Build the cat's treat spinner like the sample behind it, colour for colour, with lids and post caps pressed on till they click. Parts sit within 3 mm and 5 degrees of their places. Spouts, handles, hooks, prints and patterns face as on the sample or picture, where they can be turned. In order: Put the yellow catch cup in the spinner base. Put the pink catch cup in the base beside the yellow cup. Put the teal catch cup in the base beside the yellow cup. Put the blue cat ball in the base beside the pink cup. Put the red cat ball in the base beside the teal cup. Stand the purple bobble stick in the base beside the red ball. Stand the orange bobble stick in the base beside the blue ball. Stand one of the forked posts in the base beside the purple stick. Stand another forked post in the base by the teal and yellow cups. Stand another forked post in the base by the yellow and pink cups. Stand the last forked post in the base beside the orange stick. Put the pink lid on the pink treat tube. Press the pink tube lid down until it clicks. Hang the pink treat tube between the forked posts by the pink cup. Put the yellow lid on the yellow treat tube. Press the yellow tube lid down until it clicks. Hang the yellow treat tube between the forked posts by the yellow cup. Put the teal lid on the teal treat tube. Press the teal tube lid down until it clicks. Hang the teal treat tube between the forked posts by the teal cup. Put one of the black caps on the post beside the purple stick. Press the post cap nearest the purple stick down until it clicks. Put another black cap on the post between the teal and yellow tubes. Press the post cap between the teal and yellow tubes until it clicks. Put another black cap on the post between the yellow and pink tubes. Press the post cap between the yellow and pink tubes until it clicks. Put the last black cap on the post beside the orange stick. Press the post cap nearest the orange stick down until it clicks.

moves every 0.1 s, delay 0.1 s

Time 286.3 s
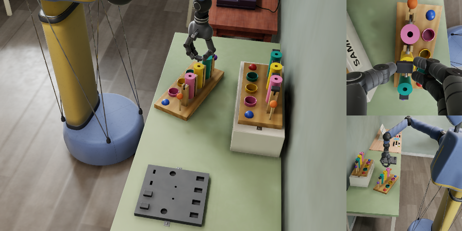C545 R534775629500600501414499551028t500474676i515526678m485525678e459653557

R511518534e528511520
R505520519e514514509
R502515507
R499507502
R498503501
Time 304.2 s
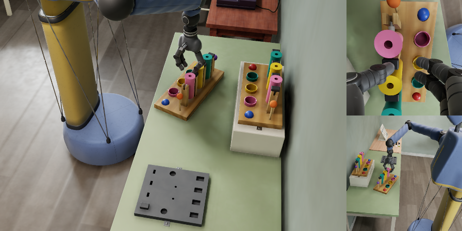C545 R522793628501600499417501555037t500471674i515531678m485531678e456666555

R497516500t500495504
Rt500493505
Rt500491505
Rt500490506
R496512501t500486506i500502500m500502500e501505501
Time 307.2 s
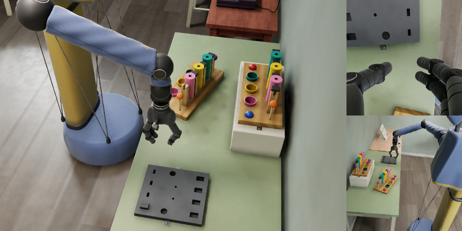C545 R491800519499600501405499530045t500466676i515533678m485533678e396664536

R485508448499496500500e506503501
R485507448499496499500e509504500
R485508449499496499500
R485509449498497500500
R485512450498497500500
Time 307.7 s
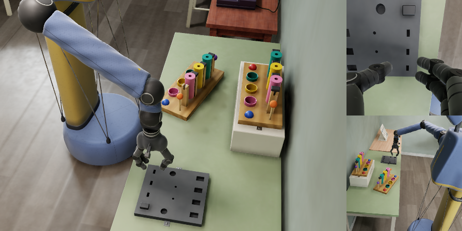C545 R482806489500600501403500523045t500466676i515533678m485533678e399666537

R486512451499496500500
R486514455499497500500
R489516462499498500500
R492515474
R495513486
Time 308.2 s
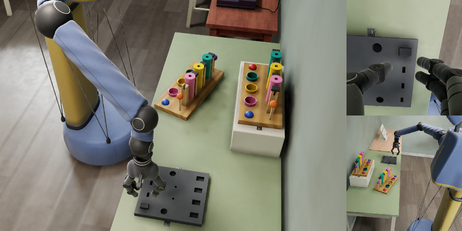C545 R477813468500600501402499519045t500466676i515533678m485533678e409672538

R497508495
R498502500
hold
hold
hold
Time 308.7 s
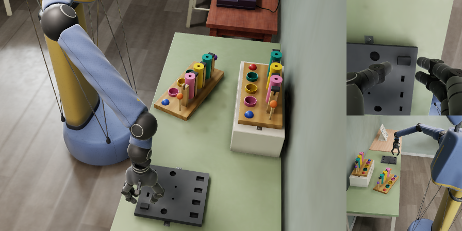C545 R476817465500600500402500519045t500466676i515533678m485533678e412675539

R500505502
R500513503
R500520503
R499522503
R499518503
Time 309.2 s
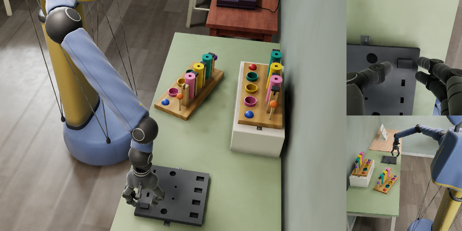C545 R476823465500600500402500519045t500466676i515533678m485533678e415678540

R499511502
R499504502
hold
hold
Rt500504501i500497501m500497501
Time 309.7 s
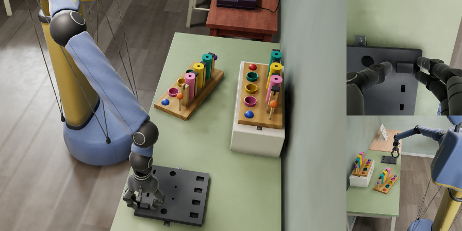C545 R476828465500600500402500519044t500466676i515533678m485533678e417682541

R499500502t500504500i500496500m500496500
Rt500505500
Rt500506500i500495500m500495500
Ri500496500m500496500
Rt500505500i500496501m500496501
R498500502t500502499i500500501m500500501
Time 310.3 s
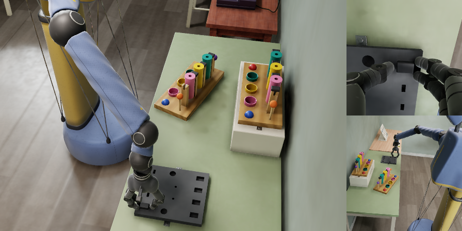C545 R476827465500600500402500519035t500470677i515528678m485528678e417682541

Rt500505498i500498499m500498499
Rt500507498i500496499m500496499
Rt500509497i500495498m500495498
Rt500507498
Rt500507498i500494499m500494499
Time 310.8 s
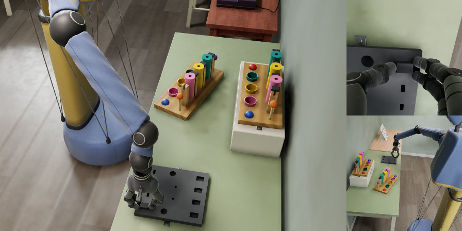C545 R476828465500600500402500519029t500474676i515526677m485526677e417682541

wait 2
R500494501
R500487502e504496501
R500479506
R502473513
R505471526500501500500
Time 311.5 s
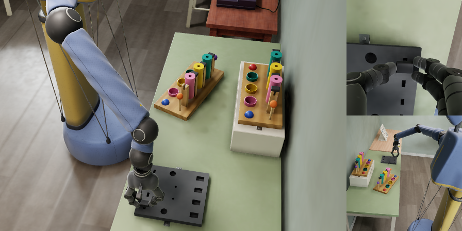C545 R476823466500600500402500519029t500474676i515526678m485525678e415678540

R509473539500502500500
R512477548500503500500
R514479551501504500500
R514481552501504500500
R514483553501504500500e494493499
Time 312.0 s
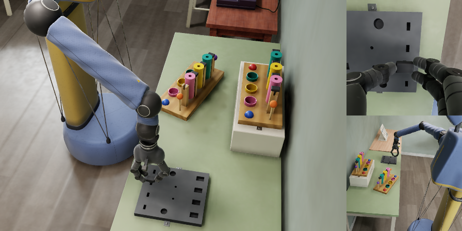C545 R483810490500600499403500524029t500474676i515526678m485525678e399668537

R514484553501504500500e497493500
R514484553501504500500
R514483554501504501500
R514483553501505501500
R514484553501504500500
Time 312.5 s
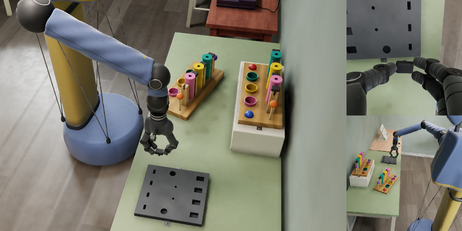C545 R490803515500600499405500531029t500474676i515526678m485525678e396665536

R514484553501504500500e508495501
R514484554501504500500
R515483553501504500500
R514484553501504501500
R514484553501504501500
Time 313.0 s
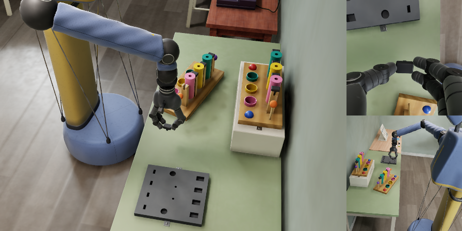C545 R498795542500600499407501538029t500474676i515526678m485525678e400663536

R514484552501504500500e520497502
R514484554501504500500e521495504
R513483553501504500500e523496503
R514483553501504500500e526497504
R514484553501504500500
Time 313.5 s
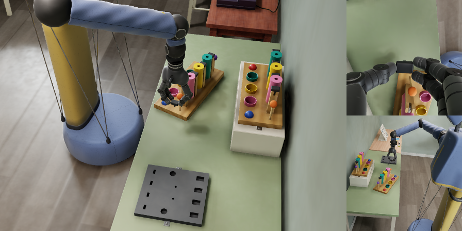C545 R507787571500600500411500545029t500474676i515526678m485525678e413661538

R514485553501504501500
R514487553501504501500e533497508
R514488552501503500500e535496510
R512493548500503500500i500493498m500493498
R510497541
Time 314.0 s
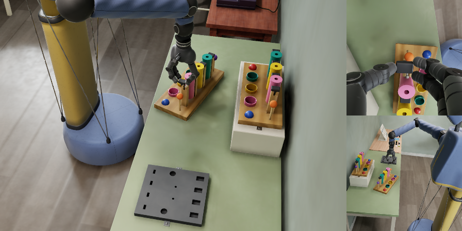C545 R514781597500600500414500551029t500474676i515526678m485525678e430658543

R506505528
R504506515
hold
R499500502
hold
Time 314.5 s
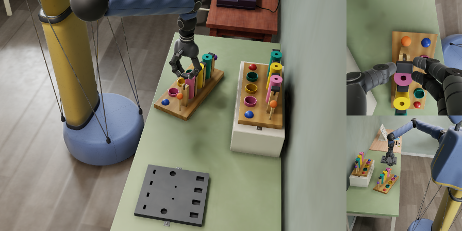C545 R516783605500600500414500552028t500474676i515525678m485525678e436661545

hold
R500505502e500509500
R500512502
R500519501
R501518501
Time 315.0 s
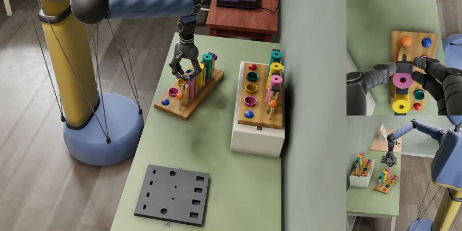C545 R517788605500600500414500552028t500474676i515525678m485525678e437664545

R499517502
R499511502
R499509502
R500507502
R500503501
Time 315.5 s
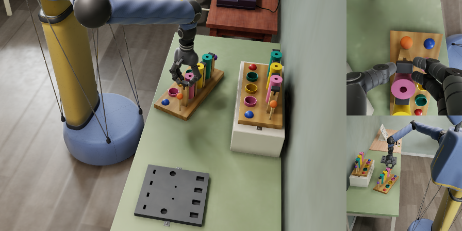C545 R517795605499600500414499552028t500474676i515525678m485525678e438667546

hold
R499499501
hold
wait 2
Rt500503499i500497499m500497499
Rt500499500i500499500m500499500
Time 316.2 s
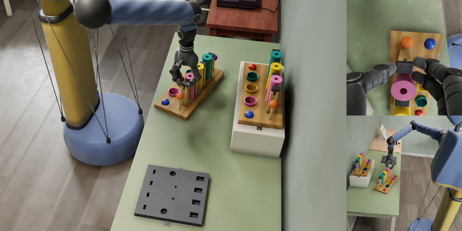C545 R517795605500600500414499552028t500474676i515525677m485525677e438668546

Rt500498500i500502500m500502500
Rt500498500i500503500m500503500
Rt500497500i500504500m500504500
hold
Rm500503500
Rt500498500i500502500
R500494502
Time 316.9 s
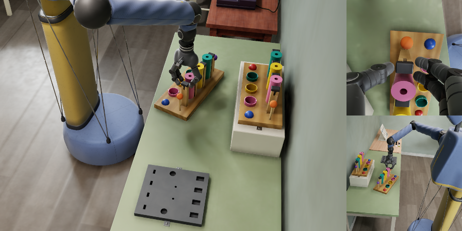C545 R517796605500600500414500552037t500469676i515530678m485529678e438668546

R500487502
R494483505
R483484511e491492496
R479493514
R484504512
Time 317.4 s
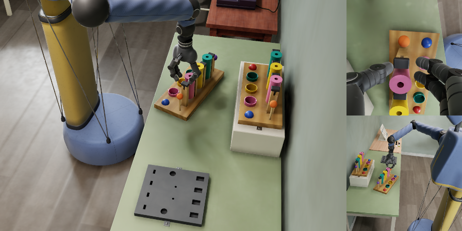C545 R513790608500600500414500552040t500468676i515531678m485530678e435665545

R492511506
R499513502
R501513500t500499501
R499516500
R497516499t500495503
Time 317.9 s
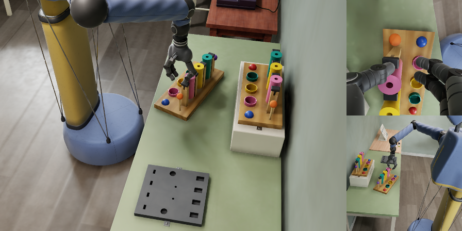C545 R511793610501600499414501552036t500472674i515531678m485530678e436667545

R496516499t500493504
Rt500491505
Rt500490505
Rt500488506
R495512500t500487506
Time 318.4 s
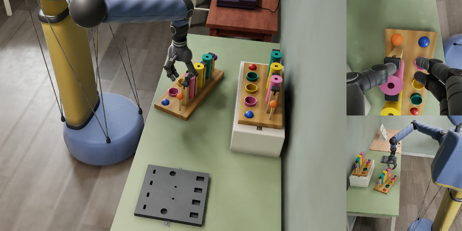C545 R512793609504600498414504551034t500474673i515531678m485530678e435668545

R495507500t500485507
R496499500t500485506
R497489500t500487505
R498484501t500491503
R499481502t500501499
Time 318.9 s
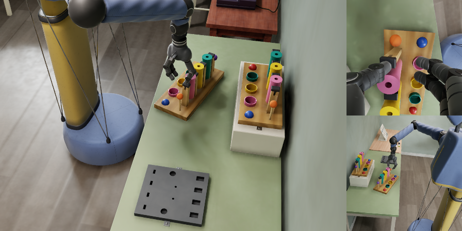C545 R511792609502600499414502551047t500461680i515531678m485530678e434667544

R499485503t500508497e500493500
Rt500509496e500495500
hold
Rt500503499
hold
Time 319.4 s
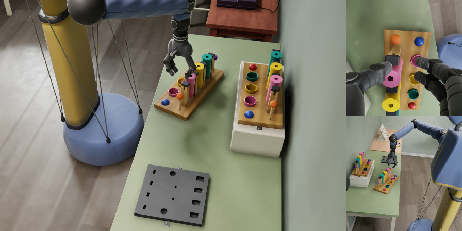C545 R511786609500600500414500552041t500467677i515531678m485530678e434664544

hold
hold
hold
hold
R499493501t500497500i500503500m500503500e495504498
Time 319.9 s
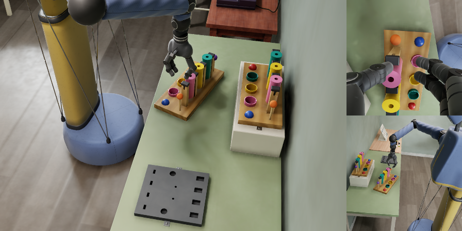C545 R511786609500600500414500552041t500467677i515531678m485530678e434664544

R499487501t500489500i500511500m500512500
R498478502t500483500i500517500m500517500
R497469504t500486500
R490465507
R485462510e495453500
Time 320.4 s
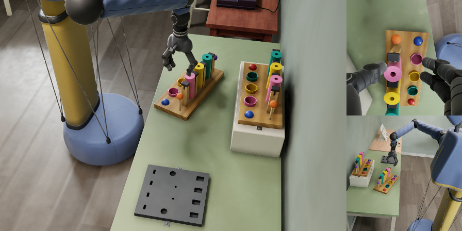C545 R510777610500600500414500552071t500452677i515546678m485546678e431660543

R482467512e498449503
R480469513e497450504
R482477511e494470502
R488487507
R494495504500500501500
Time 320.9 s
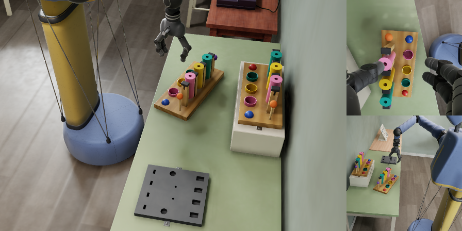C545 R502763615500600500414500552074t500451677i515548678m485547678e429643544

hold
hold
hold
hold
hold
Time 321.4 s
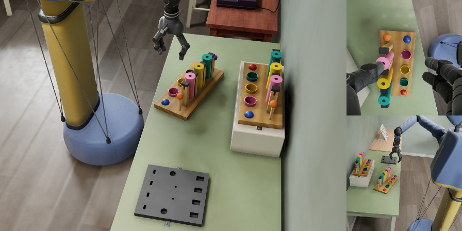C545 R501763615500600500414500552074t500451677i515548678m485547678e430642544

R498499502
hold
hold
hold
hold
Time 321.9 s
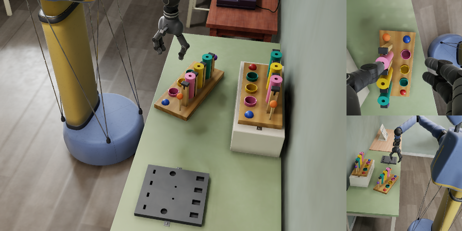C545 R501763615500600500414500552074t500451677i515548678m485547678e430642544

hold
hold
hold
hold
hold
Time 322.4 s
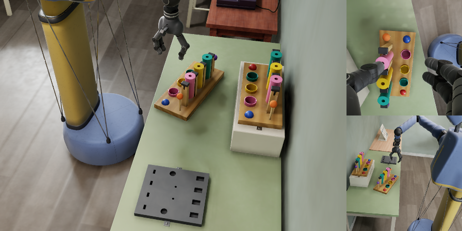C545 R501763615500600500414500552074t500451677i515548678m485547678e430642544

done
